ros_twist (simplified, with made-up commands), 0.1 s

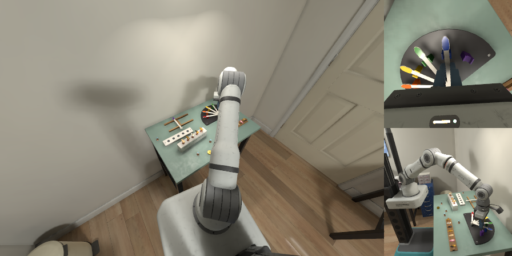R 640 -377 41, 0 0 -100, -51 -86 0, 9. Camera -5 120 706, 60 -25 -76, -39 -92 0

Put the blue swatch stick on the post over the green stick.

twist: {linear: {x: 0.003, y: 0.000, z: -0.004}, angular: {x: -0.01, y: -0.02, z: 0.00}}
gripper: {position: 0.019}
